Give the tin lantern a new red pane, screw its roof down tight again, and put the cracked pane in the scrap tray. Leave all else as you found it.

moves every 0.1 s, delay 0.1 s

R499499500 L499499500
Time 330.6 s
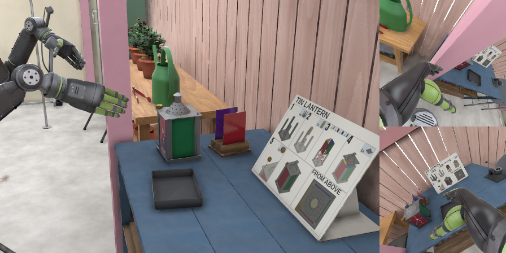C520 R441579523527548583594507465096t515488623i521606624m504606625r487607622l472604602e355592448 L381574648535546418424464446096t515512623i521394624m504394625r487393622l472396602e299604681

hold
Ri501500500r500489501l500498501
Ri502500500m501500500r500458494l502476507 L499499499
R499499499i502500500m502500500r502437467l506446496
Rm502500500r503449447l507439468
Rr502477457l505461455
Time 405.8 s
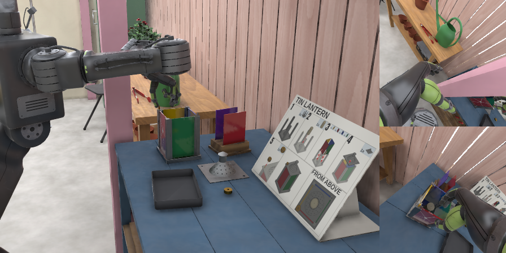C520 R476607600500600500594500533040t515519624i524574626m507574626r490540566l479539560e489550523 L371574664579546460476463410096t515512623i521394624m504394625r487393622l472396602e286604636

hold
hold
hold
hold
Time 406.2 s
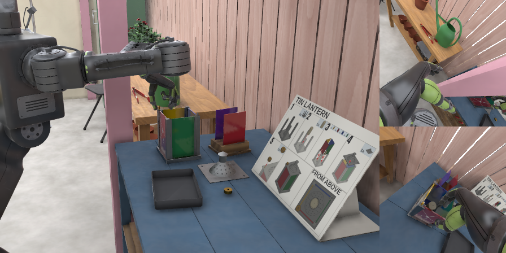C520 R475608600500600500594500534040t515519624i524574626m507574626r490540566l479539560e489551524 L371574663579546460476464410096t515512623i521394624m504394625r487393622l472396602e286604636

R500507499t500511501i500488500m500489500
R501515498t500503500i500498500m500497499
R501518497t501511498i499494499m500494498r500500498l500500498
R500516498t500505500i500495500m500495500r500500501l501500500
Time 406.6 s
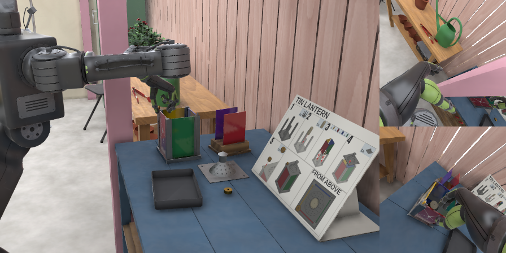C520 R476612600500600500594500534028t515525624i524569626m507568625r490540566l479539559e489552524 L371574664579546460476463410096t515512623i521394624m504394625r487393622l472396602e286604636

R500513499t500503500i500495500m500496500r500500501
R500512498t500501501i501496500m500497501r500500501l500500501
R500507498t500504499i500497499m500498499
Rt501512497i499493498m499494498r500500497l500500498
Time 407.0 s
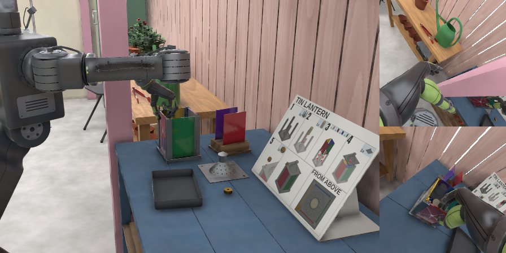C520 R476618599500600500594500534018t515530624i524563625m507563625r490540566l479539560e489557524 L371574664579546460476463410096t515512623i521394624m504394625r487393622l472396602e286604636

Rt500503499i499498499m500498499r500500499l501500500
Rt501508498i499496499m500496499r500501498l500500498
Rt499494502i501504502m500503502r500500502l500500501
hold
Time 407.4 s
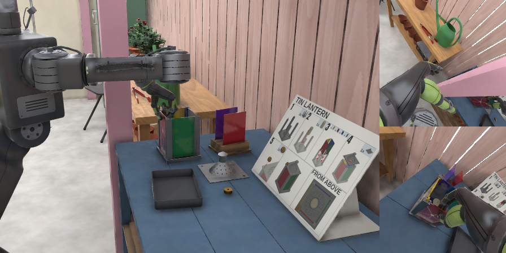C520 R476618599500600500594500534006t516538622i523559624m506559624r490540564l479539558e489557524 L371574664579546460476464410096t515512623i521394624m504394625r487393622l472396602e286604636

Rt499493502i501504501m500503501
hold
hold
hold
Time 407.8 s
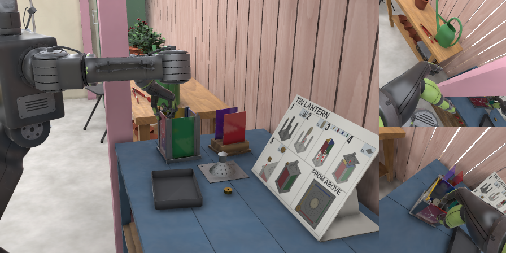C520 R476618599500600500594500534017t515531624i524563625m506563625r490540566l479539559e489557524 L371574664579546460476464410096t515512623i521394624m504394625r487393622l472396602e286604636

R500499498
hold
hold
R500499498
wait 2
Rt500506500i500495500m500495500
hold
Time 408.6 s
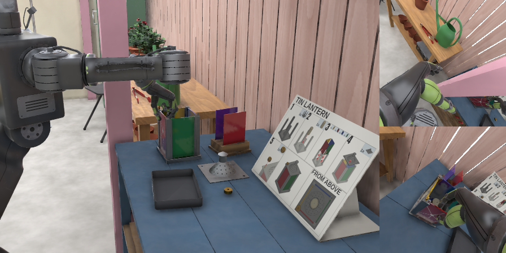C520 R476618599500600500594500534017t515531625i524563625m506563625r490540566l479539559e489557524 L371574664579546460476464410096t515512623i521394624m504394625r487393622l472396602e286604636

Rt500506500i500495500m500495500
Rt500505500i500494500m500495500
Rt500505500i500495500m500495500
Rt500505500i500494500m500495500
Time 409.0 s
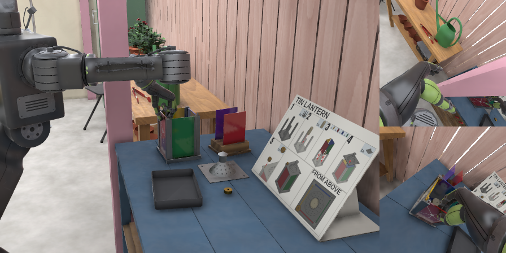C520 R476618599500600500594500534003t515538625i524556626m506556625r490540566l479539559e489557524 L371574664579546460476463410096t515512623i521394624m504394625r487393622l472396602e286604636

R500494499t500503499i499498499m500499499
R500484499t501509496i499496498m500497498r500500498l500500499e500489499
R500472498t502515494i498494497m499495496r500500497l501500497e499483499
R500461498t502516494i498493497m499493497e499480496
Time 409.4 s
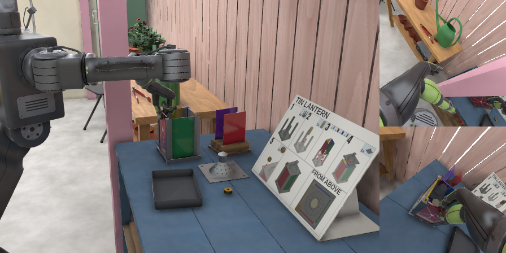C520 R476614599500600500594500534000t515539624i524554625m506554625r490540565l479539559e489553523 L371574664579546460476463410096t515512623i521394624m504394625r487393622l472396602e286603635

R500456498r500500497l501501497e498480497
R499455499r500500497e497478499
R500454499r500500497l500500498e497478498
R500455499r500500497l500500498e496478498
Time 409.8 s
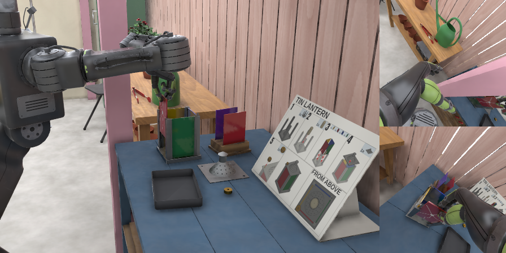C520 R476596599500600500594500534000t515540624i523554625m506554625r490540561l479540555e488544522 L371574663579546460476464410096t515512623i521394624m504394625r487393622l472396602e286604635

R500455498
R499455498r500501497l500501498
R497461490499496501500
R494474478498490504500
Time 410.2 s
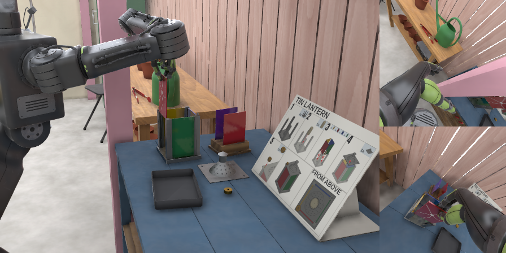C520 R476577599500600500594500534000t515540624i523554625m506554625r491540558l479540553e486535520 L371574664579546460476463410096t515512623i521394624m504394625r487393622l472396602e286604636

R493490464497484506500r499501499l500501499
R496504452495480508500
R500513450493478508500
R504517457491477506500r500501499l500501499
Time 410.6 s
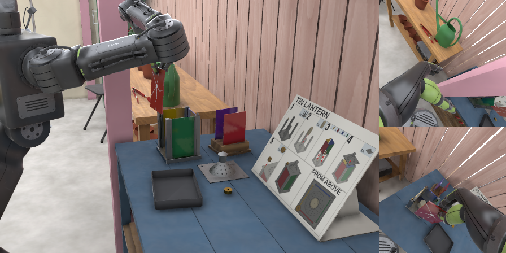C520 R473574583491599493582511556000t515540624i523554625m506554625r490541557l478541552e487541499 L371574663579546460476464410096t515512623i521394624m504394625r487393622l472396602e286604636

R507519464490476505500
R510523465489476505500e491515463
R512526462489476505500
R513527459489476505500
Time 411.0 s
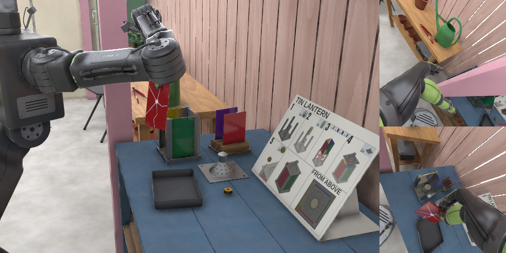C520 R476582568489597477560525576000t515540624i523554625m506554625r490542556l478542551e484546487 L371574663579546460476464410096t515512623i521394624m504394625r487393622l472396602e286604635

R513528458489475504500
R513529458489475504500
R513528460489476504500
R513528460489476505500
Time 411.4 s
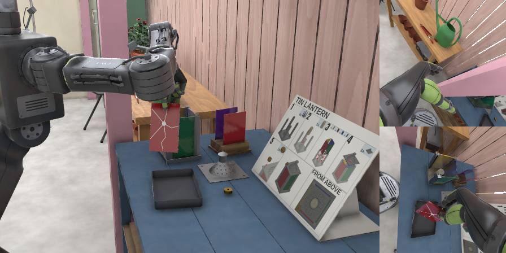C520 R483596547495590457524543587000t515540624i523554625m506554625r490542556l478542551e477554471 L371574663579546460476464410096t515512623i521394624m504394625r487393622l472396602e286604635

R512527461490477504500
R511524465491480503500
R508520474493485502500
R504517484495490502500
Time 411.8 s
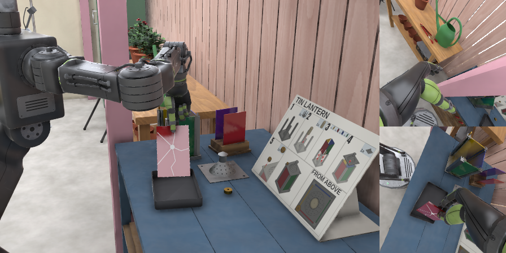C520 R489607531506583445494555583000t515540624i523554625m506554625r490542556l478542551e473556465 L371574663579546460476464410096t515512623i521394624m504394625r487393622l472396602e286603635

R501511493498495501500
R501505499t501515495r500501499
hold
hold
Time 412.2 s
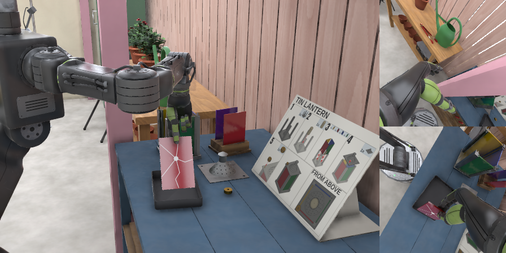C520 R490612528508582444488557581000t515539624i523554625m506554625r490542556l478542551e472557464 L371574663579546460476464410096t515512623i521394624m504394625r487393622l472396602e286603635

hold
hold
hold
hold
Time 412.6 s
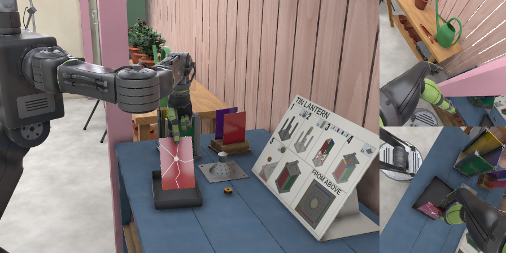C520 R490612528508582444488557581000t514539625i523554625m506554625r490543556l478542551e472557464 L371574663579546460476464410096t515512623i521394624m504394625r487393622l472396602e286603635

R499499501
hold
hold
hold
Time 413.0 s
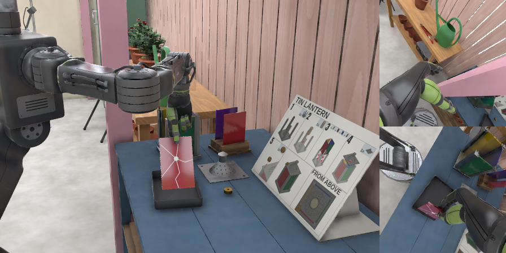C520 R489612529508582444488557581000t514539625i523554625m506554625r490543556l478542551e472557464 L371574663579546460476464410096t515512623i521394624m504394625r487393622l472396602e286603635

R498507499
R496516498
R497519498
R498517499
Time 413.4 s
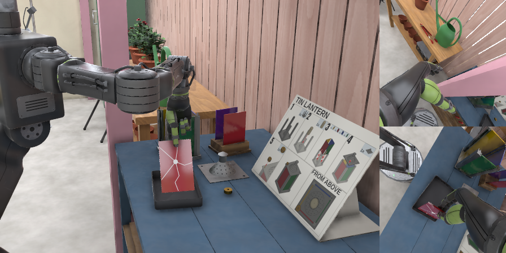C520 R489617528508582443488557581000t514539625i523554625m506554625r490543556l478542551e472558464 L371574663579546460476464410096t515512623i521394624m504394625r487393622l472396602e286603635

R499516500
R499516502
R499516508499500500500
R498516515497500499500
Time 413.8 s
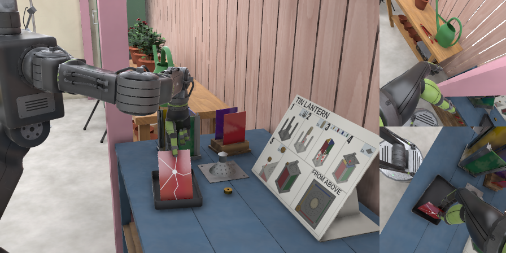C520 R488624529508582443488557581000t514539625i523554625m506554625r490543556l478542551e474559466 L371574663579546460476464410096t515512623i521394624m504394625r487393622l472396602e286603635

R497517519497500499500
R497519520498500500500e516503525
R497521518499500500500
R498522515t500514494i499494498m500493496
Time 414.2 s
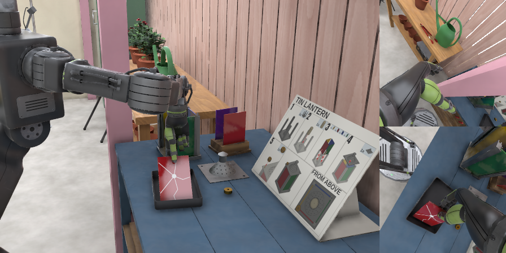C520 R487631535508580440488560579000t514540624i523554625m506554625r490543556l478542551e479560474 L371574663579546460476464410096t515512623i521394624m504394625r487393622l472396602e286604635

R497524512501500500500
R498525511502500500500
R499522508503500500500t501512496i498492497m499490495
R500517505504500500500
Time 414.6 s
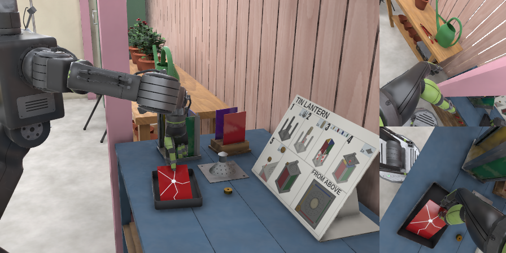C520 R486642541509580440488560579000t514541624i524556626m506556626r490543556l478542551e482563481 L371574663579546460476464410096t515512623i521394624m504394625r487393622l472396602e286604636

R499510502
hold
hold
hold
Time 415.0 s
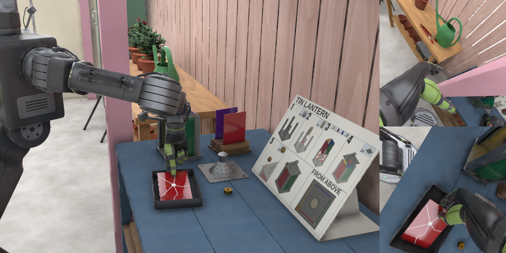C520 R486646543509581442488558580001t514541624i524558627m506556626r490543556l478542551e483565482 L371574663579546460476464410096t515512623i521394624m504394625r487393622l472396602e286604636

R500499499509500502500t501506498i499494498m500495497
R500499498517500503500t501500500i500499500m500499500
R500500498520500503500t500498500i500501500m500502500
R500502498520500503500t500496500i499502499m500503499
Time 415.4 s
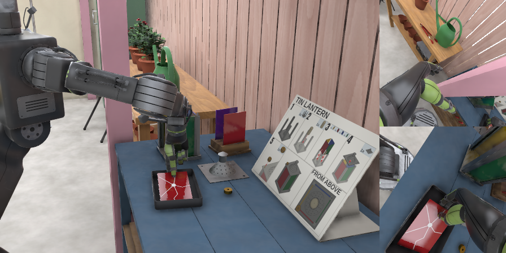C520 R486647543506591458487542590007t514538624i524562628m506559628r490543556l478542551e478564474 L371574663579546460476464410096t515512623i521394624m504394625r487393622l472396602e286604636

R500503499519500503500t500490500i499506498m500509498r500499502l500499501
R500503499519500502500t501484500i499511498m500513497r500498506l501498505
R500503499518500502500t501483500i500510498m500511497r500499504l500499503
R500502499517500502500t501492500i500504499m500505499r500497504l501498505
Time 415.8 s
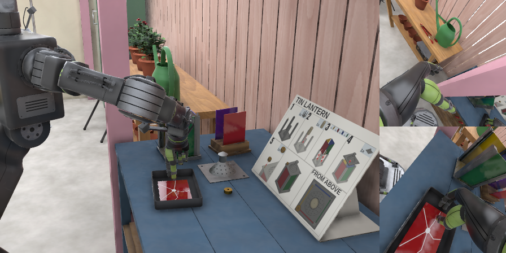C520 R486648544503598481486519597029t514526624i523570625m506570625r490541559l478541554e474563466 L371574663579546460476464410096t515512623i521394624m504394625r487393622l472396602e286604636

R500501500514500502500t501500500i500499500m500499500r500499505l500500503
R500497500510500502500t500503500i500497501m500497501
R500487500505500501500r500501503l500500502
R501476500r500500502
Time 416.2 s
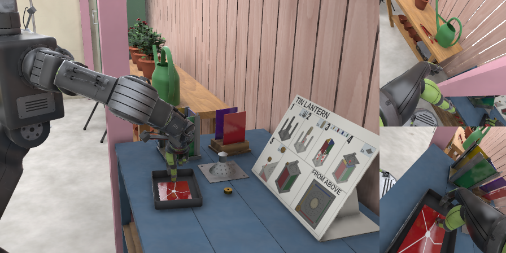C520 R486647545500600500486500599032t515523624i523571626m506571625r490540565l478540558e469561461 L371574663579546460476464410096t515512623i521394624m504394625r487393622l472396602e286604636

R506469499499499498500r500500501
R513466498496498496500l500499501
R526462496493498493500
R537458494490497491500
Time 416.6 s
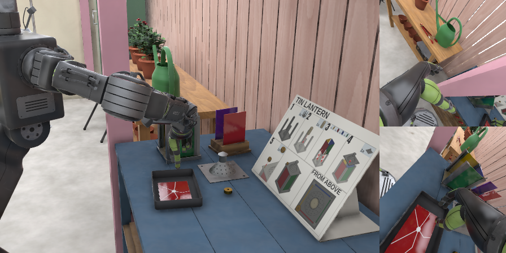C520 R490635544504600496484504599032t515523624i523570626m506570625r490540566l478539559e467559458 L371574663579546460476464410096t515512623i521394624m504394625r487393622l472396602e286604636

R544455493488497489500
R546454493487496488500l501500500
R546454493487496488500
R545455493487496488500
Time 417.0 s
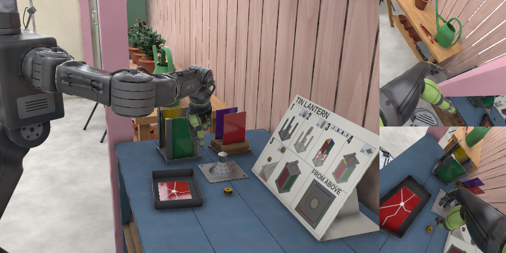C520 R512613540523595479481526595032t515523624i523570626m506570625r490540566l479539559e472558463 L371574663579546460476464410096t515512623i521394624m504394625r487393622l472396602e286604636

R542457493488497489500e516492521 Le500499500
R538461494489497490500
R530469496491497491500
R520480497494498494500
